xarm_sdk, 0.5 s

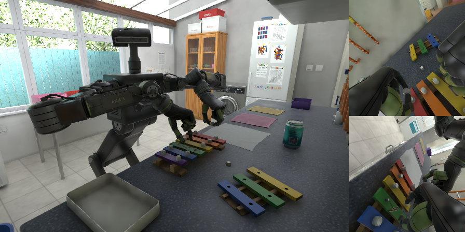R 444 -133 83, 46 0 -89, 1 100 0, 19, tips 15 23 124, 15 70 125, 6 44 74, -10 40 66, -21 39 60. L 489 -10 102, 7 -2 -100, -98 18 -7, 3, tips 18 -33 106, 18 -59 109, 7 -45 63, -10 -43 55, -22 -42 51. Base. Camera 813 -671 352, -60 75 -28, 79 62 0
right.set_servo_cartesian([444.1, -133.0, 82.6, 179.8, 27.4, 179.2])
right.set_gripper_position(168)
right.move_thumb(15.1, 23.1, 124.0)
right.move_index(15.0, 70.5, 125.0)
right.move_middle(6.2, 43.5, 74.4)
right.move_ring(-9.9, 40.1, 65.9)
right.move_little(-21.0, 39.4, 59.5)
left.set_servo_cartesian([488.9, -10.1, 102.3, -175.7, -0.5, -100.2])
left.set_gripper_position(29)
left.move_thumb(18.2, -33.3, 106.0)
left.move_index(18.1, -58.6, 108.6)
left.move_middle(6.7, -44.7, 62.6)
left.move_ring(-9.8, -43.0, 55.4)
left.move_little(-21.9, -42.2, 50.5)
base.move(0.0, 0.0, 0.0)

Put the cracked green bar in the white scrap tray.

right.set_servo_cartesian([444.0, -131.9, 53.1, 179.7, 27.4, 179.1])
right.move_thumb(15.2, 22.8, 124.0)
right.move_index(14.8, 70.6, 125.0)
right.move_middle(6.2, 43.5, 74.5)
right.move_ring(-9.3, 40.2, 66.0)
right.move_little(-21.4, 39.6, 59.6)
left.set_servo_cartesian([489.0, -10.0, 102.2, -175.7, -0.5, -100.2])
left.set_gripper_position(0)
left.move_thumb(18.3, -38.3, 103.2)
left.move_index(20.1, -51.6, 104.9)
left.move_middle(6.7, -44.8, 62.6)
left.move_ring(-9.9, -43.2, 55.1)
left.move_little(-21.5, -42.2, 50.5)
base.move(-0.1, -0.1, 0.0)
